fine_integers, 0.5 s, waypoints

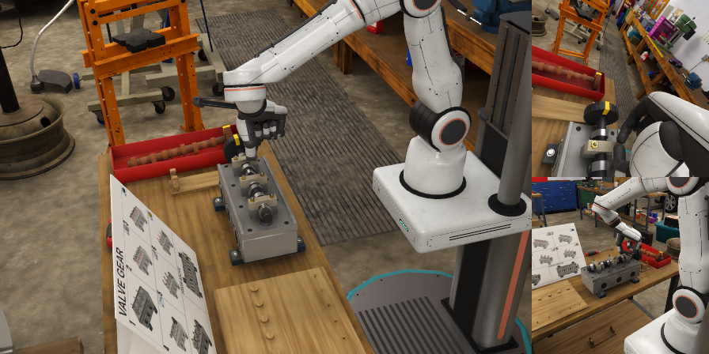R 512 -93 155, 1 0 -100, -44 -90 0, 0, tips 25 55 155, 27 79 158, 9 64 89, -14 60 80, -31 59 72. Base. Camera 758 1172 958, -17 -81 -56, -97 24 -5
51160,-9318,15514,-30577,7096,-137,0,2540,5482,15512,2676,7909,15764,940,6368,8948,-1404,6021,7973,-3117,5939,7229,0,0,0

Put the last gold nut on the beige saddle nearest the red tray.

51537,-9124,15310,-22714,21692,20,0,2586,6238,15114,2799,7027,15286,939,6370,8938,-1421,6051,7940,-3059,5940,7225,18,5,3
